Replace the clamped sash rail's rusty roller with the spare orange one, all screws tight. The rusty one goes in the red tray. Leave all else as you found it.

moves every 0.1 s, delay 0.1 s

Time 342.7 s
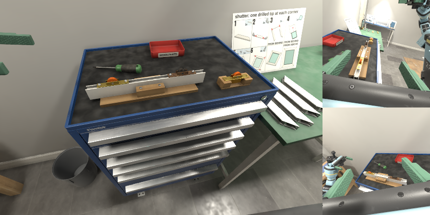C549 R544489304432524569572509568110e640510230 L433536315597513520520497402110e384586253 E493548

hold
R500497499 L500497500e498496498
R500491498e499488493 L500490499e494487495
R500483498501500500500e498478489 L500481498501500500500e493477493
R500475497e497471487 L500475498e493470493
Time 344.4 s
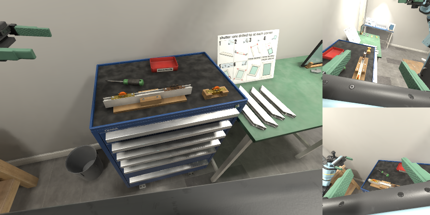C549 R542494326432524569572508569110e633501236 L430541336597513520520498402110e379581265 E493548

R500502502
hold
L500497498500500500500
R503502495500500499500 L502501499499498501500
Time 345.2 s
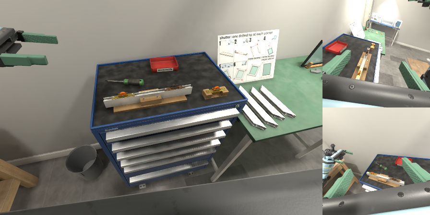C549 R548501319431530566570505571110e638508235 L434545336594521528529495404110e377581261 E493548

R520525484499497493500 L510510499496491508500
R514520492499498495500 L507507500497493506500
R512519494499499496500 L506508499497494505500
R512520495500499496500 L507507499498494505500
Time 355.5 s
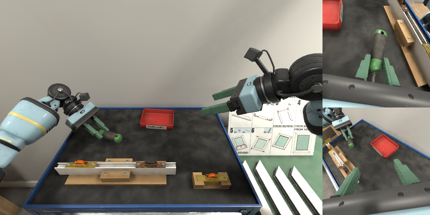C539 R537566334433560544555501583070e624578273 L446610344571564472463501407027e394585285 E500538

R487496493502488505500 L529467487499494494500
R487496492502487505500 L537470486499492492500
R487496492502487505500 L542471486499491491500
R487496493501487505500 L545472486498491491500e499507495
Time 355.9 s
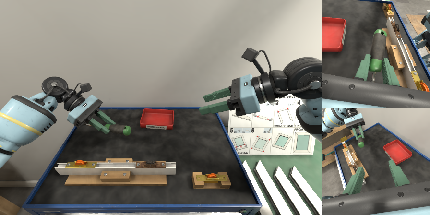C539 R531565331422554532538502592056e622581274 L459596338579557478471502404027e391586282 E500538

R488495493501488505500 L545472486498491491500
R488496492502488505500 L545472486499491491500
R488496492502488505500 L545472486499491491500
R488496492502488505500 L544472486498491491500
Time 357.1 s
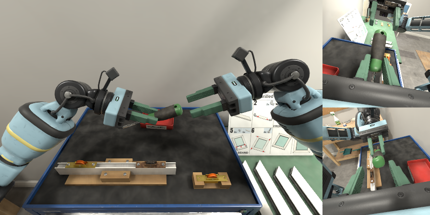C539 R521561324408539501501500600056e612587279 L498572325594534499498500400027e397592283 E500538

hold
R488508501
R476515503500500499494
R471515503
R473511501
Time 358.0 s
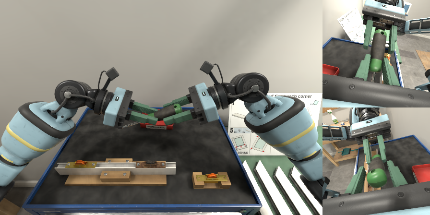C539 R503569325408540501501500600050e603591284 L498572325594534499498500400027e397592283 E500538

hold
hold
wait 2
R501500500
hold
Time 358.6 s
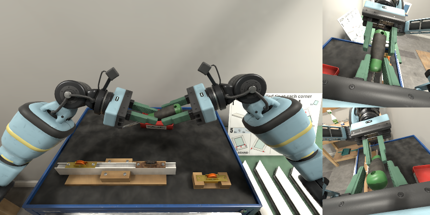C539 R503569326408540501501500600050e602592284 L498572325594534499498500400027e397592283 E500538

hold
hold
R501500501
R502499501500501500460
R501499501500501500460
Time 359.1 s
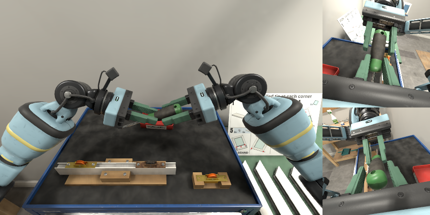C539 R503570326408540501501500600050e602592284 L498572325594534499498500400027e397592283 E500538

R500499500500500500460
hold
hold
hold
hold
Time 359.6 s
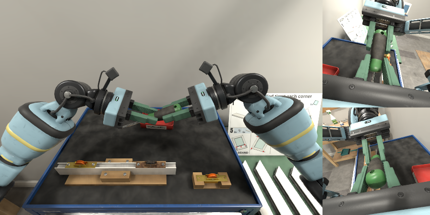C539 R504569326408540502502500600033e603591284 L498572325594534498498500400027e397592283 E500538

L500500500500500500523
hold
hold
hold
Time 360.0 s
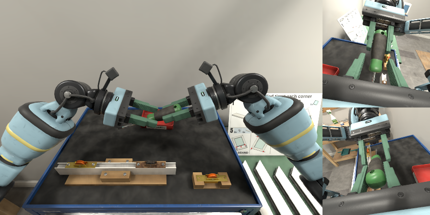C539 R504569326408540502502500600033e602591284 L498572325594534498498500400050e397592283 E500538

L499499500
L490494500
R500499500498501499500 L479488500
R499495498490505494500 L470486499500500501500
R498491495481510489500 L464490497500500503520
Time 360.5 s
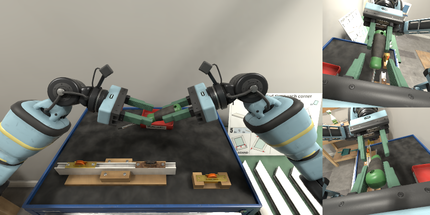C539 R504569326409541502502501600033e602591284 L494569325594534499498500400050e394591282 E500538

R497489493477513485500 L461501494500500506500
R495488492475516483500 L459512492500499508500
R494488492473520482500 L458520490500499510500
R493488492472524482500 L460524489500500511500
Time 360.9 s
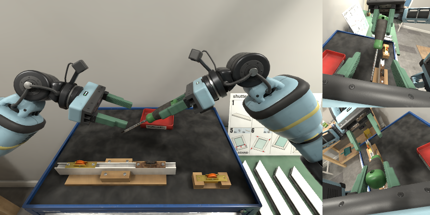C539 R502565323419559502524530592033e600578292 L477569323591542500499500400070e383586275 E500538

R491489492472529482500 L465529490499500510500
R490491492472532482500 L473533492499500508500
R489493492473536482500 L484532495500500505500
R489493492474540482500 L494526498
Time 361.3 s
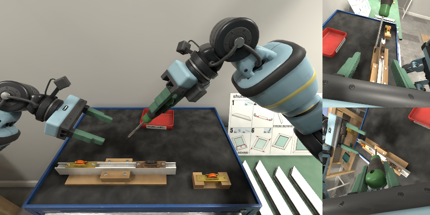C539 R498560319442581501572551546033e589557301 L461583318583555500500500400070e373585262 E500538

R488495492477543482500 L500515500
R487496492480544482500
R486498491484544483500e470461502
R485500491487543482500e471455497
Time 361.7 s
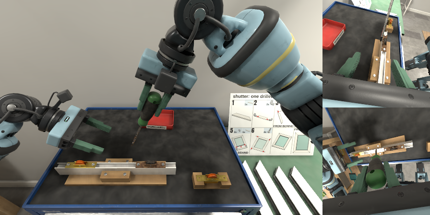C539 R493558316464593501592536485033e579546303 L461588318583556500500500400070e373586261 E500538

R485503492491541482500e468456494
R485505492494538483500e467459491
R488513494496534486500e472474492
R491517496499531490500e480483493
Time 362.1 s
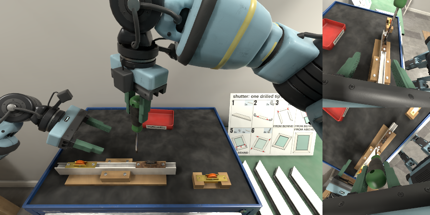C539 R486560312491600500569507428033e565527301 L461588318583556500500500400070e373586261 E500538

R496517497500529495500e491486494
R499513499500525499500e499492497
R501506500500515500500
hold
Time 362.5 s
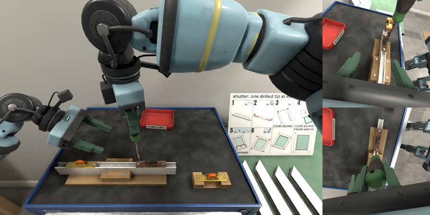C539 R484566311500600501533500406033e559521299 L461589318583556500500500400070e373586261 E500538

hold
hold
R497501498499500501500
R495502497
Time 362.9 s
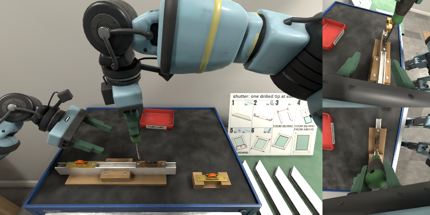C539 R484567311500600500528500404033e560521299 L461588318583556500500500400070e373586261 E500538

hold
hold
hold
R501506501
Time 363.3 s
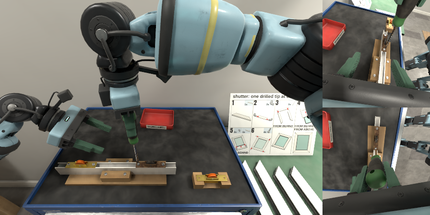C539 R483568311500600500528500404033e559521299 L461589318583556500500500400070e373586261 E500538

R501512502500496501500
R501509501500475501500
R500504500500453500500
R500504501500444500500
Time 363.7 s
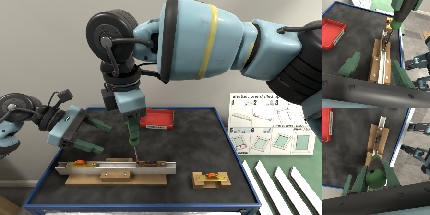C539 R483570311499600499552500414033e559524300 L461589318583556500500500400070e373586261 E500538

R500503501500441500500
R500503501500441500500
R500503501500441500500
R500502501500441501500
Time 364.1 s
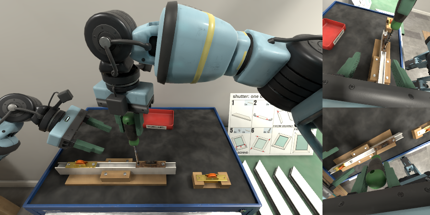C539 R483570311500600498599500485033e558528302 L461589318583556500500500400070e373586261 E500538

R500502501500440501500
R500502500501440501500
R500502500501440501500
R499502501500440501500
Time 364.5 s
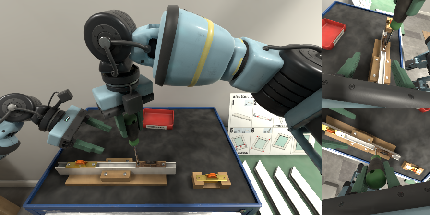C539 R483570311501600499574500567033e557532303 L461589318583556500500500400070e373586261 E500538

R499502501500442501500
R499502501500442501500
R499502501500441501500
R499502500500441501500
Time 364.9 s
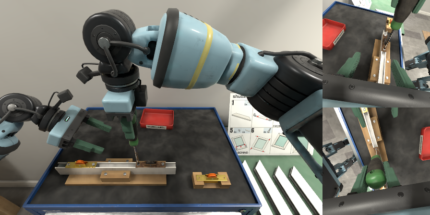C539 R483570311502600500495500600033e557535303 L461589318583556500500500400070e373586261 E500538

R499502500500441501500
R499502501499441501500
R499502501499442501500
R499502500499441501500
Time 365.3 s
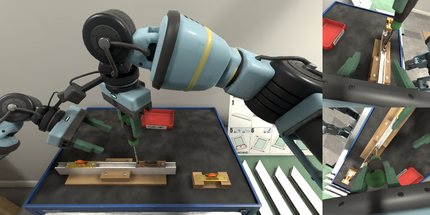C539 R483570311501600501419501559033e556537303 L461589318583556500500500400070e373586261 E500538

R499502500499441501500
R499502500499442501500e502502501
R499502500499443501500e504495500
R500502499499443501500
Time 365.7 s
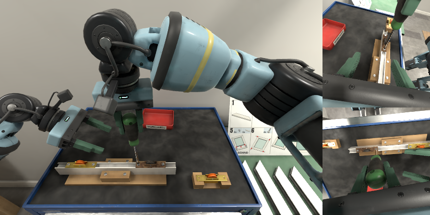C539 R483570311500600501403500476033e556538303 L461588318583556500500500400070e373586261 E500538

R499502499500444501500
R499498500499463500500e500498499
R499494500499489500500e501488498
R500492499500520500500e506467493
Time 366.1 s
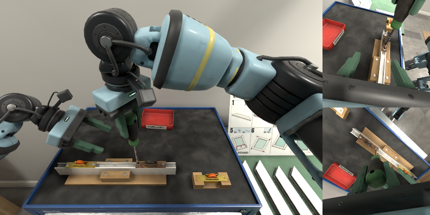C539 R483569311500600500437500422033e557537303 L461588318583556500500500400070e373586261 E500538

R501494500500545500500e507459490
R501495500501556500500e504468490
R500499500500559500500e502483494
R500499501500560500500
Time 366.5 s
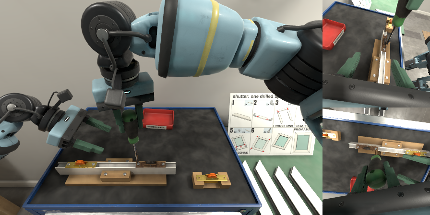C539 R483567311500600501402500478033e559524300 L461588318583556500500500400070e373586261 E500538

R500500501500559500500
R500499500500559500500
R500500499500558500500e499486494
R500500500501555500500
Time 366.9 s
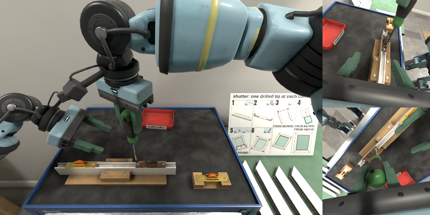C539 R483567311500600500422500563033e559519298 L461588318583556500500500400070e373586261 E500538

R500500500501553499500
R501500500500554500500
R500500500500557500500
R500499500500558500500
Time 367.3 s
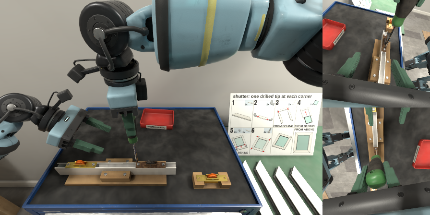C539 R483567311500600500494500600033e558513295 L461588318583556500500500400070e373586261 E500538

R500500500500559500500
R500500500500559499500
R500500499500559499500
R500499500501559500500
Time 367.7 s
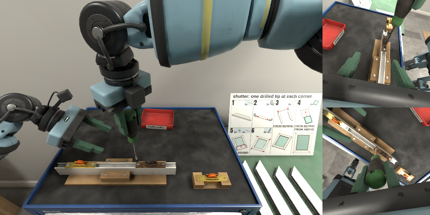C539 R483567311501600499574500567033e557508292 L461588318583556500500500400070e373586261 E500538

R500499500501560500500
R500500500500559500500e493483487
R500500500500559499500
R500499500500559499500
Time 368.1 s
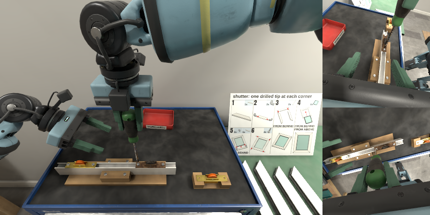C539 R483567311500600499599500484033e555501287 L461588318583556500500500400070e373586261 E500538

R500500500500558500500
R500500500500543500500
R500499500500520500500
hold
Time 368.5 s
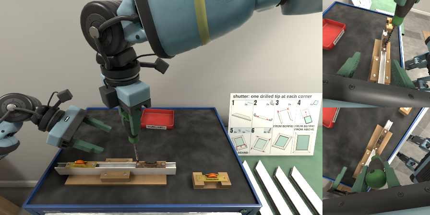C539 R483567311499600499563500423033e552495282 L461588318583556500500500400070e373586261 E500538

hold
hold
R501503499
R501505499
R501508499
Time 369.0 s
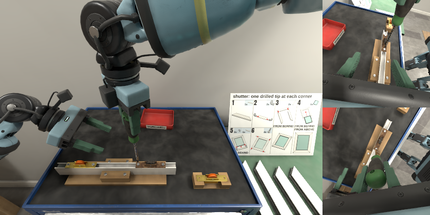C539 R483567311499600499562500422033e552494281 L461588318583556500500500400070e373586261 E500538

R500509500500496500500
R500506500500475500500
R500503500499453500500
R500503500499443500500e507515516
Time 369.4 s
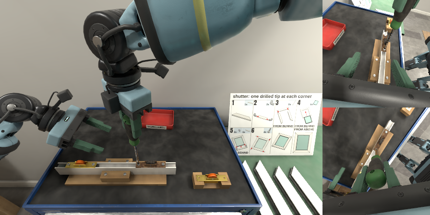C539 R483570311499600500574500433033e553496283 L461588318583556500500500400070e373586261 E500538

R501503500499441500500
R501503500499440500500
R501503500499440500500
R501503500499440500500e505517512
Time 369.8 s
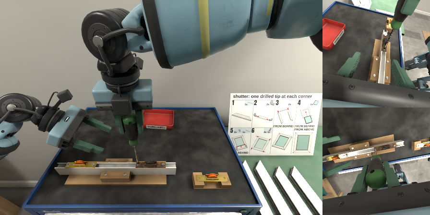C539 R483570311501600499599500513033e556503289 L461588318583556500500500400070e373586261 E500538

R501503501499441500500
R500503500499440500500
R500503500499439500500
R501503500499440501500e502514508
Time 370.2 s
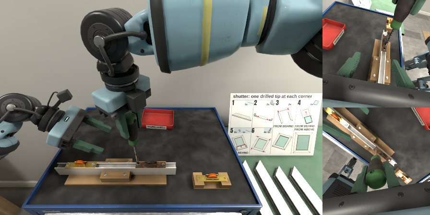C539 R483570311501600500551499586033e558510294 L461588318583556500500500400070e373586261 E500538

R501503501499440501500
R500503500499440500500
R500503500499440500500
R500503500499440500500
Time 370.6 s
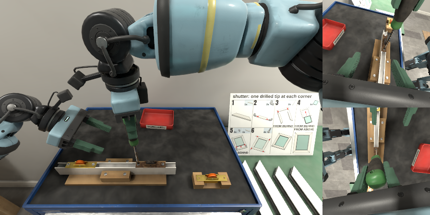C539 R483570311501600501464499593033e559516297 L461588318583556500500500400070e373586261 E500538

R500503501499440501500e502514506
R500503500499440501500 L500500500
R500503500499440500500
R499503500499440500500
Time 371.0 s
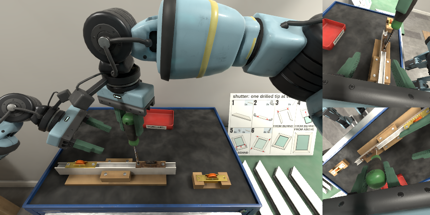C539 R483570311500600501405499530033e559522300 L461588318583556500500500400070e373586261 E500538

R500503500499440500500
R500503500499440500500e500510503
R500502500499444500500
R500498500499465500500
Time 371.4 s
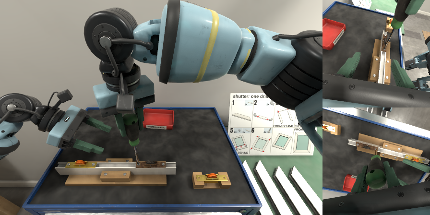C539 R483570311499600501417500445033e559527301 L461588318583556500500500400070e373586261 E500538

R500494500500492500500
R500492500500523500500
R500494500500547500500
R500497500500557500500
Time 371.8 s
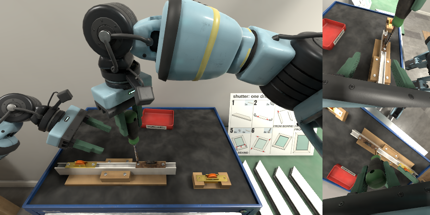C539 R483568311499600501426500433033e559527301 L461588318583556500500500400070e373586261 E500538

R500499500500559500500e501486495
R501500500500559500500
R501499500500559500500
R500500500500559500500
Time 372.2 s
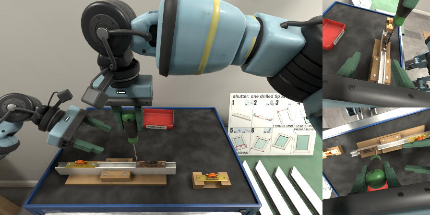C539 R483567311500600501401500514033e559522299 L461588318583556500500500400070e373586261 E500538

R500500500500558500500e499485494
R500500500500559499500
R500500500500560499500
R500500500501559500500
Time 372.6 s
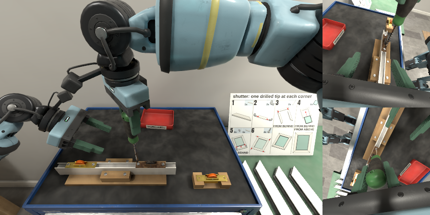C539 R483567311501600500449500586033e559516297 L461589318583556500500500400070e373586261 E500538

R500500500501559500500
R500499500500559500500e498484491
R500500500500559500500
R500500500500559499500
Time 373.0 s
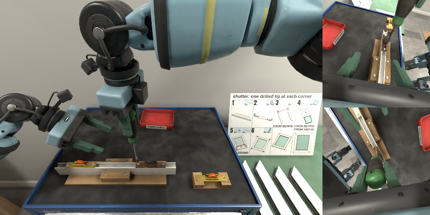C539 R483567311500600500535500594033e558510293 L461588318583556500500500400070e373586261 E500538

R500500499500560499500
R500499500501560500500e495483488
R500499500501558500500
R500499500500559499500e493482486
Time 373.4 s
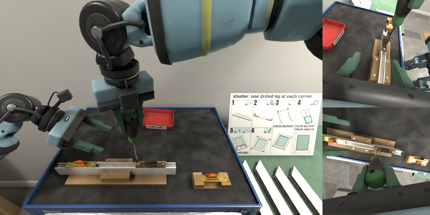C539 R483567311500600499595500530033e556503289 L461588318583556500500500400070e373586261 E500538

R501501500500560499500
R500500500500559499500
R500499500501555500500
R500500500501534500500
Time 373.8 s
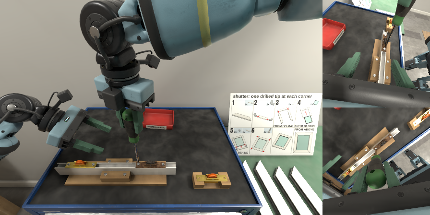C539 R483567311500600499583499444033e553496283 L461588318583556500500500400070e373586261 E500538

R500500500500512500500
hold
hold
R500506500500500500500
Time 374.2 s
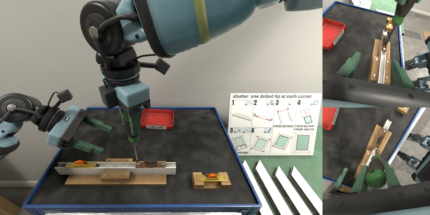C539 R483567311499600499562500422033e552494280 L461588318583556500500500400070e373586261 E500538

R500511500500496500500
R500509500500475500500e502507507
R501503500500453500500
R501503500499443500500
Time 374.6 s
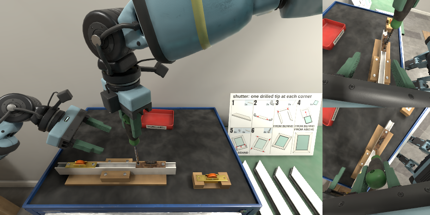C539 R483569311500600499574500433033e552495282 L461588318583556500500500400070e373586261 E500538

R501503501499440500500
R500503501499440500500
R500503500500440500500e506517513
R501503500500440501500
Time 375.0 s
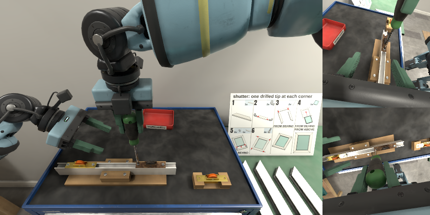C539 R483569311500600499599500514033e556503289 L461588318583556500500500400070e373586261 E500538

R501503500499440501500
R500503501499441500500e503516510
R500503500499440500500
R500503500500439500500
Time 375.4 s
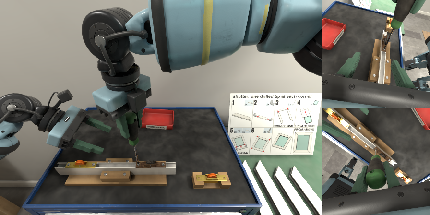C539 R483569311501600500552500586033e558509293 L461589318583556500500500400070e372586261 E500538

R500503500500440500500
R500503501499441500500
R500503501499440500500e503515507
R500503501499440501500
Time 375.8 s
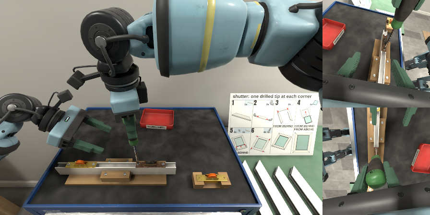C539 R483569311501600501465499594033e559516297 L461589318583556500500500400070e373586261 E500538

R500503501499440501500
R500503500499440500500e501513505
R500503500499440500500
R500502500499440500500
